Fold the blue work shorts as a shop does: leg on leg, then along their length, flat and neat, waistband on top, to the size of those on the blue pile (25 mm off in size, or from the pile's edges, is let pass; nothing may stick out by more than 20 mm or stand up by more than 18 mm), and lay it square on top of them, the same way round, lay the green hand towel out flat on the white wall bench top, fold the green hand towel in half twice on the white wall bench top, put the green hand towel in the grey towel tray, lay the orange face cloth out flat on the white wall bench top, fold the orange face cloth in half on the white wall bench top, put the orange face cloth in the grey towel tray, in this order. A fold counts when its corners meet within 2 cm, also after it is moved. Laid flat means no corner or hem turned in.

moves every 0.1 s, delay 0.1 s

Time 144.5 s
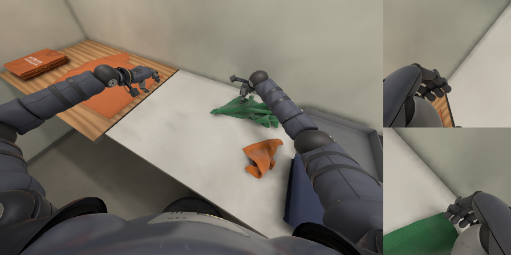C554 R574627397501600503527497596060t515509625i521584625m504584626r487584622l472586609e592586296 L451597384508591542436537433054t515488624i521419625m504418625r487418621l473416610e377563289 E506554

R500512507501506499500
R500513508501507500500r500499500l500499500
R500512508501507500500
R500511506501506499500
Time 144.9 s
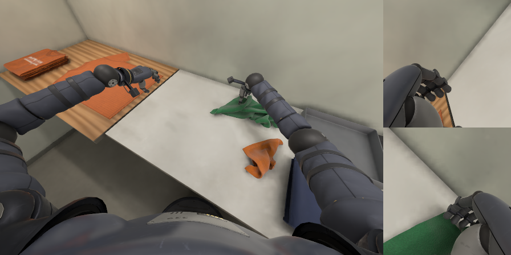C554 R574632401502600504536495593059t515510625i521583625m504584626r487584622l472586609e587587298 L451597384508591542436536433054t515488624i521419625m504418625r487418621l473416610e377563289 E506554

R500507504500504499500
R501503502500502500500
hold
R500500499
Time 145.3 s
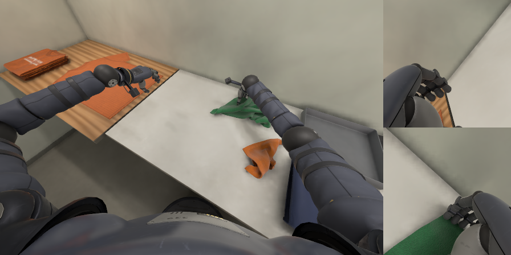C554 R574635402502600504540495591059t515510625i521583625m504584626r487584622l472586609e585587299 L451597384508591542436537433054t515488624i521419625m504418625r487418621l473416610e378563289 E506554

hold
Rt500500499
hold
R500502500
R500504500
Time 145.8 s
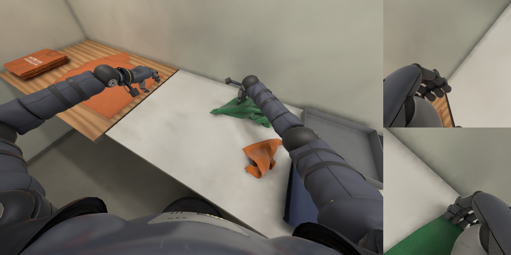C554 R574635402502600505540495591058t515510624i521583625m504584626r487584622l472586609e585587299 L451597384508591542436537433054t515488624i521419625m504418625r487418621l473416610e378563289 E506554

R500505500t500500501
R500504500
R500505500
hold
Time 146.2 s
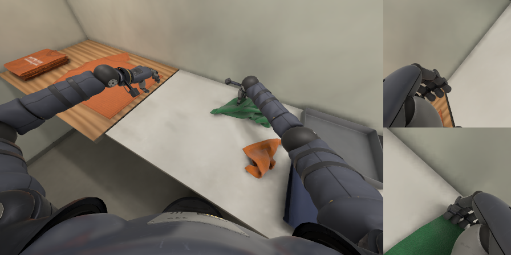C554 R574636402502600505540495591058t514510624i521583625m504584626r487584622l472586609e584587300 L451597384508591542436537433054t515488624i521419625m504418625r487418621l473416610e378563289 E506554

Rt501500500
hold
Rt502500500
hold
R501506500
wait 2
Rr500497500l500497500
Rt502511499i500494500m500497499r500494500l500494500
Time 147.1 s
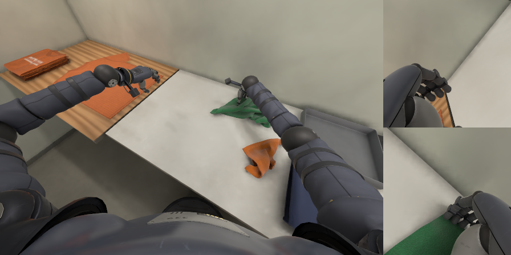C554 R574636403502600504540495591059t514510624i521583625m504584626r487583622l472585609e584587300 L451597384508591542436537433054t515488624i521419625m504418625r487418621l473416610e378563289 E506554

Rt502522497i500489499m500494499
R501505500t503530495i500485499m500492499
Rt502526495i500486498m500490499r500495500l500495500
R501504500t501512498m500491499r500492500l500492500
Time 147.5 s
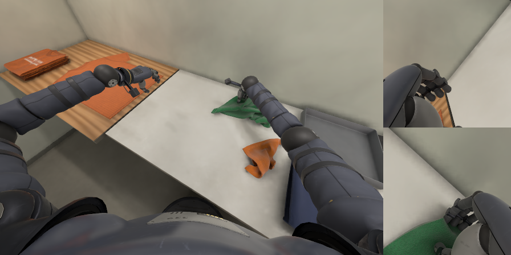C554 R574636402502600504540495591022t517536620i521569624m504576624r487577622l472579609e584587299 L451597384508591542436537433054t515488624i521419625m504418625r487418621l473416610e378563289 E506554

Rt499500501m500493500r500490500l500490500
R501503499t499494503i500499501r500491500l500492500
R501504500t499492503m500497501r500493500l500494500
Rt499492502i500501501l500496500
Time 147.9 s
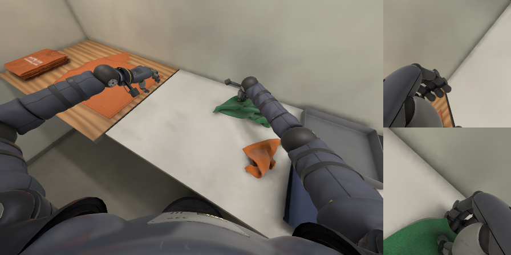C554 R574636403503600505540494591015t516537621i521564624m504569624r487566622l472568609e584587299 L451597384508591542436537433054t515488624i521419625m504418625r487418621l473416610e378563289 E506554

R501505499t499493502r500496500l500496500
Rt499494502
Rt500494502i500502501
Rt500491502i500504501m500501500r500503500l500503501
Rt499487502i500508501m500505500r500510500l500510501
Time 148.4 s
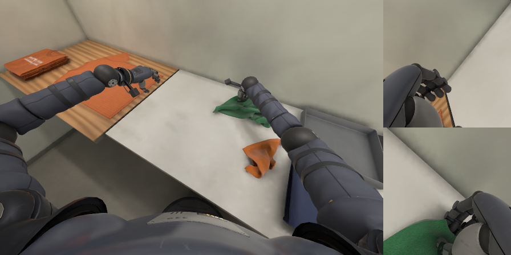C554 R574636403503600505540494591018t516534622i521565625m504568625r487563622l472565609e584587299 L451597384508591542436537433054t515488624i521419625m504418625r487418621l473416610e378563289 E506554

Rt499484502i500510501m500507501l500512500
Rt499484502i500509501m500507501r500510500l501510499
Rt500485502i500507500m500505501
Rt500486502i500505500m500503500
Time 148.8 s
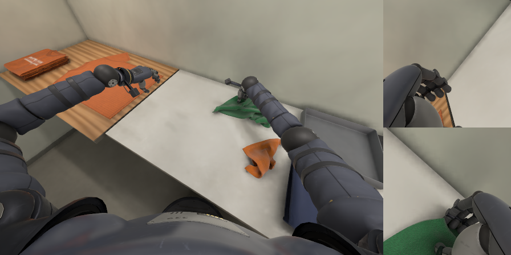C554 R574636403502600505540494591035t515525623i521575626m504575625r487574622l472577609e584587300 L451597384508591542436537433054t515488624i521419625m504418625r487418621l473416610e378563289 E506554

Rt500486502m501502500l500501500
Rt500496501i500501500m501500500r500497500l500496500
Rt501507499i500495499m500497499r500495499l500495500
Rt502516497i500491499m500495499
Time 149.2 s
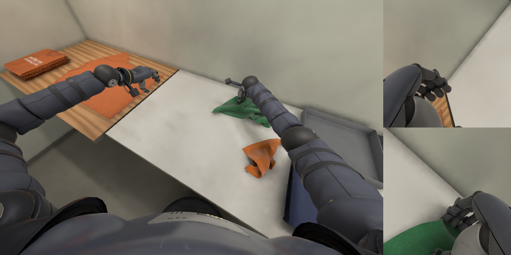C554 R574636403502600505540495591043t514520624i521578625m505577626r487574622l473576609e584587300 L451597384508590542436537433054t515488624i521419625m504418625r487418621l473416610e378563289 E506554

R501507499t502525494i500487498m500493498
Rt503528491i500486497m500492498r500499500
Rt502521492i500488497m500492498r500497500l500497500
R500504499t501510497m500494500r500496500l500495500
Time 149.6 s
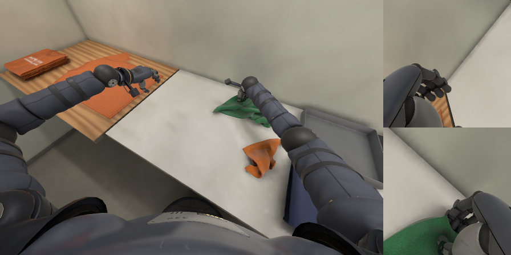C554 R574637402502600505540495591007t517545618i521564623m504569623r487571621l473573609e584587299 L451597384508591542436537433054t515488624i521419625m504418625r487418621l473416610e377563289 E506554

R500504499t500503500i500495500r500495500l500495500
R500505499t500499501i500497500l500496500
Rt499496502i500498500m500498500r500496500l500497500
Rt499494503i500500501l500497500
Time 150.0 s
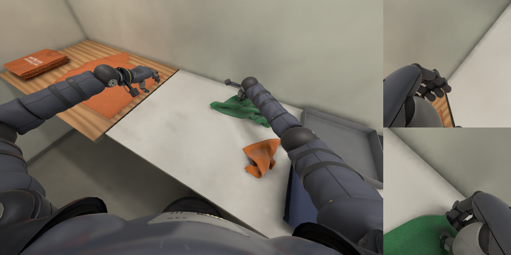C554 R574637403503600505540494591006t517545619i521564624m504567624r487566621l472568609e584587299 L451597384508590542436537433054t515488624i521419625m504418625r487418621l473416610e378563289 E506554

R501506499t499492504i500501501m500499501
Rt499494503
R501507499m500499501r500499500l500498500
Rt500499501i500499500m500498500r500498500
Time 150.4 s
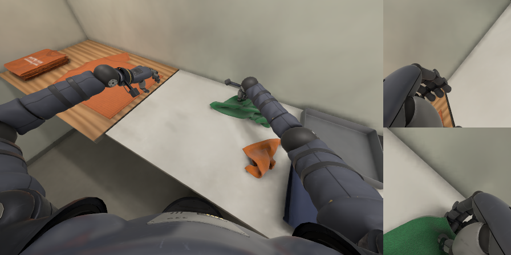C554 R574636403503600506540494591010t516540622i521563624m504566625r487563621l472565609e584587300 L451597384508590542436537433054t515488624i521419625m504418625r487418621l473416610e378563289 E506554

Rt500504498i500496499m500496499
Rt501511496i500493499m500494499
Rt503522490i499487496m500492498l500499500
Rt503524488i499486495m500492497
Rt503524488i499486495m500491497r500498500l500498500
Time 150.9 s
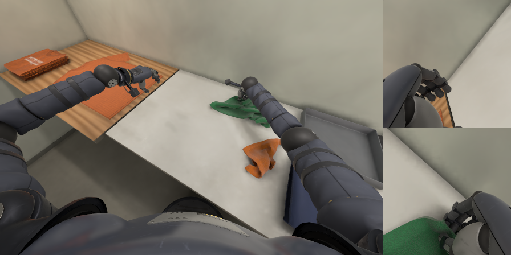C554 R574636403503600506540494591004t516544621i520561624m504563624r487561621l472563609e584587300 L451597384508591542436537433054t515488624i521419625m504418625r487418621l473416610e378563289 E506554

Ri500485495
hold
Rt504524487i500484494m501491497r500498500l500498500
Rm501491497
Rt503524487
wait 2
Rt503525487i499483494r500499500
Rl500499500
hold
Rt502525486i498482494m500491497
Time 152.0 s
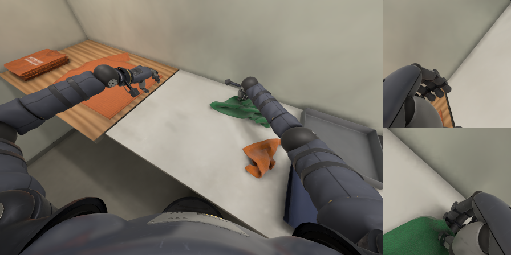C554 R574636403503600506540494591002t517545621i522562625m504561624r487558621l472559609e584587300 L451597384508590542436537433054t515488624i521419625m504418625r487418621l473416610e378563289 E506554

R500504499r500499500
R499491497
R499477496t503526486i499481493l500499500
R497465496502498499500m501492497r500499500
R494462494505497498500
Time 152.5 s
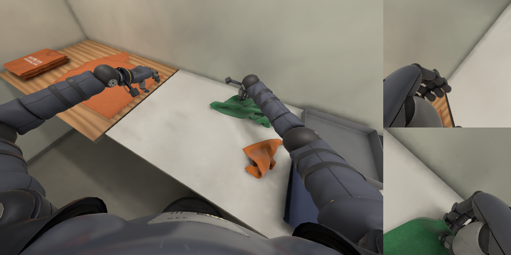C554 R573630401503600505540494591001t517544622i522562625m503559624r487557621l472559609e587586298 L451597384508591542436536433054t515488624i521419625m504418625r487418621l473416610e377563288 E506554

R492464493505497498500l500499500
R492466494504497499500m501492497r500499500
R491466495504497499500
R490465494504497499500t502527485e509491500
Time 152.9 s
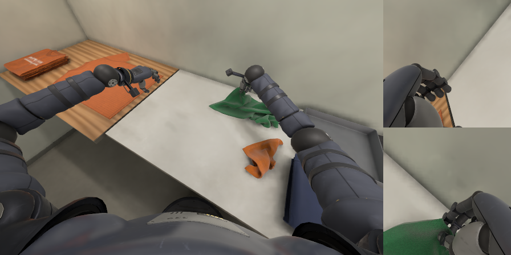C554 R570615399505599513535486592001t517545622i523562625m504559624r487556621l472558609e592585297 L451597384508591542436537433054t515488624i521419625m504418625r487418621l473416610e377563289 E506554

R490465494504497499500e508489501
R490466493503498499500
R490466493503498499500i497480492
R489466494503498499500
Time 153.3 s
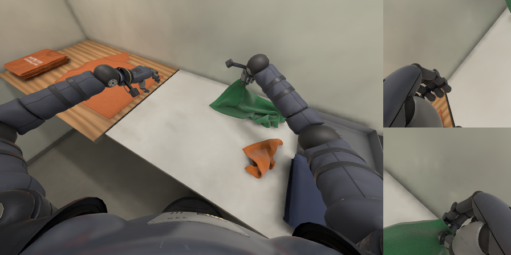C554 R566600397506598519532480593001t517545622i523562625m505559624r487555621l472558609e594580298 L451597384508591542436537433054t515488624i521419625m504418625r487418621l473416610e377563289 E506554

R489466494503498499500
R488466494503498499500
R489466493503498499500
R489466493503498499500
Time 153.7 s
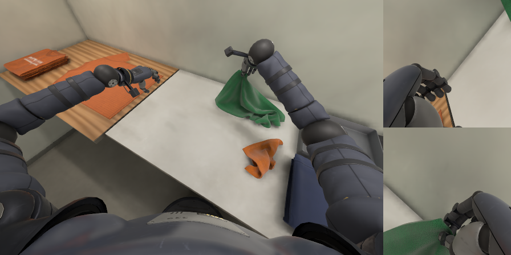C554 R561585394507597523529476593000t516545622i520562625m504559624r487556621l472558609e594576300 L451597384508591542436536433054t515488624i521419625m504418625r487418621l473416610e377563289 E506554

R489466493503497499500
R488466493504497499500e500485505
R488467492504498499500
R488467491504498499500
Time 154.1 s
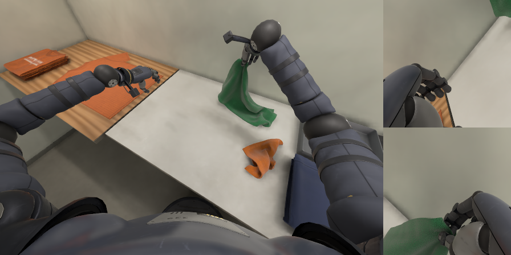C554 R556570391508595529525470592000t516545622i520562625m504559625r487555621l472558609e593570302 L451597384508591542436536433054t515488624i521419625m504418625r487418621l473416610e377563289 E506554

R487467491504498499500
R487467492504498499500
R486467492505498499500
R486468491505498499500m500491496
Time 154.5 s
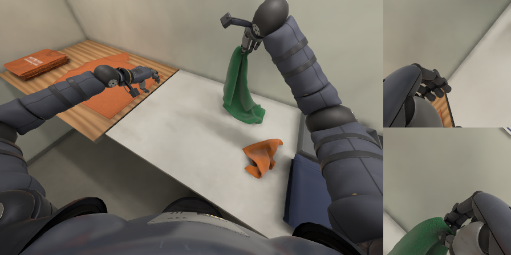C554 R551556388508593535522464591000t516545622i520562625m504559625r487556621l472558609e591565304 L451598384508591542436536433054t515488624i521419625m504418625r487418621l473416610e377563289 E506554

R487468490504498499500
R486467490504498499500
R486468491504498499500e495480505
R486469491505499499500e493482505
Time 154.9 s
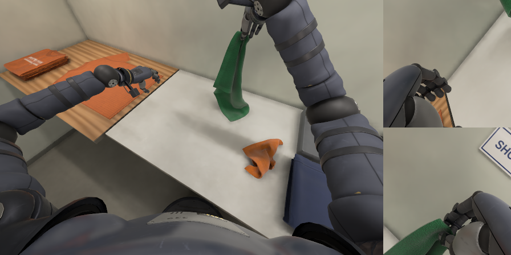C554 R545542384508591542518458589000t516545621i520563625m504559625r487555621l472558609e588558307 L451598384508591542436536433054t515488624i521419625m504418625r487418621l473416610e377563289 E506554

R486468490505499499500e491484505
R485468489505498499500e490483505
R486468490505497499500e492481504
R486468490505497499500
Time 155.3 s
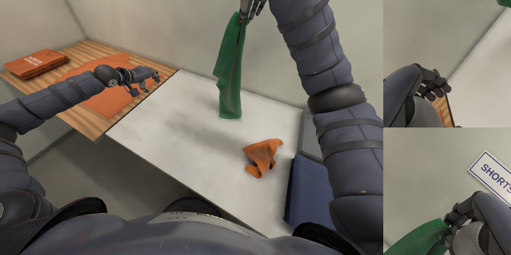C554 R538528380509587548516451586000t516546621i520563625m504559625r487555621l472558609e585550309 L451597384508591542436536433054t515488624i521419625m504418625r487418621l473416610e377563289 E506554

R487468489506498499500
R487468489506498499500
R487468489505497499500
R489468489504498500500l501499500
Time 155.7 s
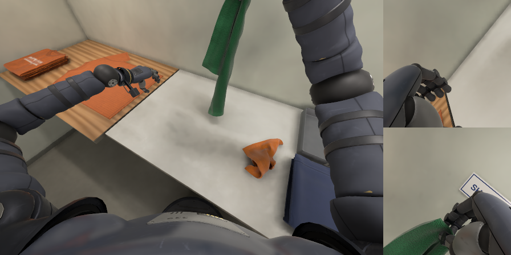C554 R533514376508583556512444582000t516546621i519563625m504559625r487555621l472558609e581543310 L451597384508591542436536433054t515488624i521419625m504418625r487418621l473416610e377563289 E506554

R489468489503498500500
R489467488504498500500e495471497
R489467487505497499500e501470494
R492470488505497499500e501476494
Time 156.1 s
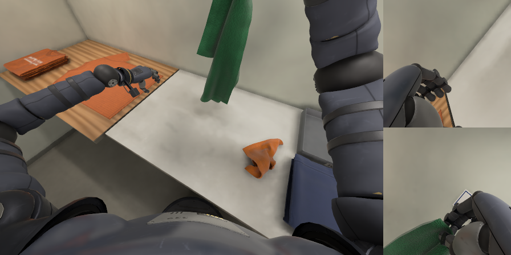C554 R528500371506579561509439579000t516546621i519563626m504559625r487555621l473557609e579532308 L451597384508591542436536433054t515488624i521419625m504418625r487418621l473416610e378563289 E506554

R496483493
hold
R500500501
hold
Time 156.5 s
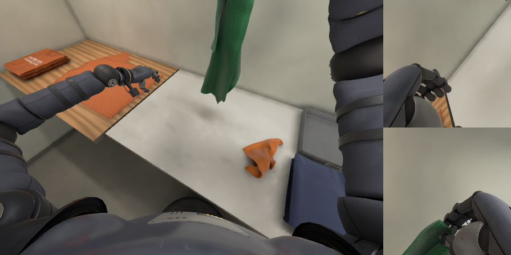C554 R526494369506577563507437577000t516546621i519563626m504559625r487555621l473557609e578528308 L451597384508591542436537433054t515488624i521419625m504418625r487418621l473416610e378563289 E506554

hold
hold
hold
hold
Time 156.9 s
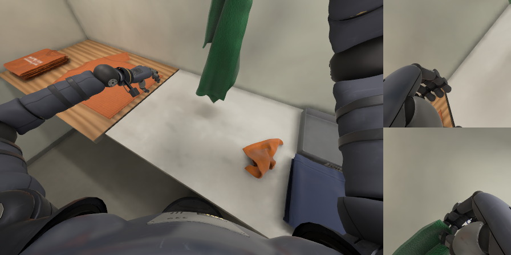C554 R526493369506577563507437577000t516546621i519563626m504559625r487555621l473557609e578528308 L451597384508591542436537433054t515488624i521419625m504418625r487418621l473416610e377563289 E506554

hold
hold
hold
hold
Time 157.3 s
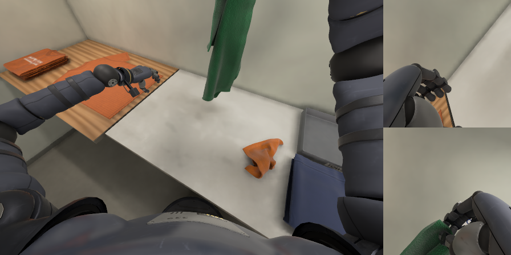C554 R526494369506577563507437577000t516546621i519563626m504559625r487555621l473557609e578528308 L451597384508591542436537433054t515488624i521419625m504418625r487418621l473416610e377563289 E506554

hold
hold
hold
hold
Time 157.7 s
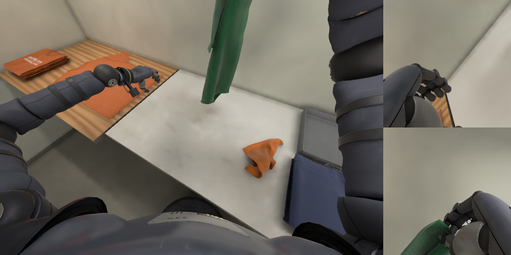C554 R526494369506577563507437577000t516546621i519563626m504559625r487555621l473557609e578528308 L451597384508591542436536433054t515488624i521419625m504418625r487418621l473416610e377563289 E506554

hold
hold
hold
hold
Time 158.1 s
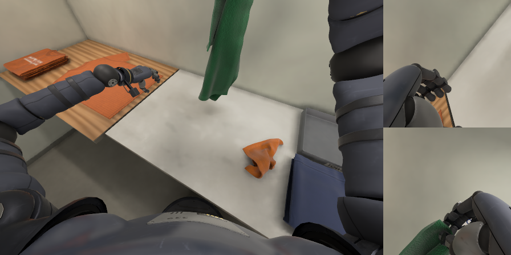C554 R526494369506577563507437577000t516546621i519563626m504559625r487555621l473557609e578528308 L451597384508591542436537433054t515488624i521419625m504418625r487418621l473416610e377563289 E506554

hold
hold
hold
hold
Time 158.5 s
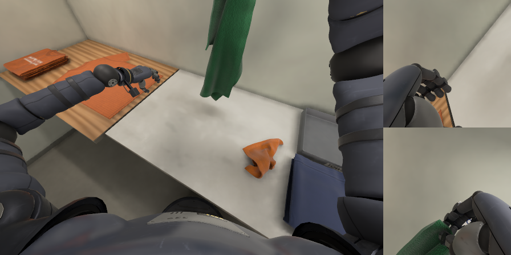C554 R526494369506577563507437577000t516546621i519563626m504559625r487555621l473557609e578528308 L451597384508591542436537433054t515488624i521419625m504418625r487418621l473416610e377563289 E506554

hold
hold
hold
hold
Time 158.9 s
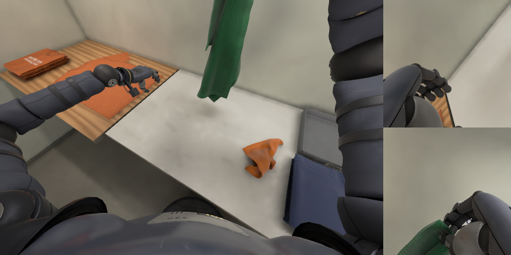C554 R526494369506577563507437577000t516546621i519563626m504559625r487555621l473557609e578528308 L451597384508591542436537433054t515488624i521419625m504418625r487418621l473416610e377563289 E506554

hold
hold
hold
hold
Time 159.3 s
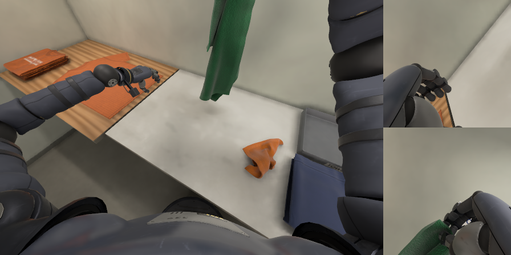C554 R526494369506577563507437577000t516546621i519563626m504559625r487555621l473557609e578528308 L451597384508591542436537433054t515488624i521419625m504418625r487418621l473416610e377563289 E506554

hold
hold
hold
hold
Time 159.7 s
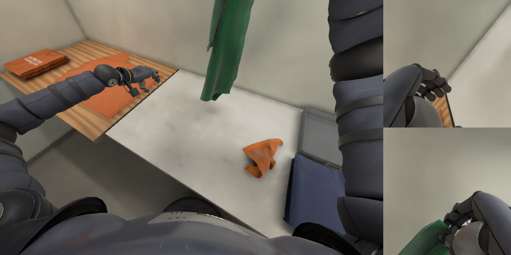C554 R526494369506577563507437577000t516546621i519563626m504559625r487555621l473557609e578528308 L451597384508591542436537433054t515488624i521419625m504418625r487418621l473416610e377563289 E506554

hold
hold
hold
hold
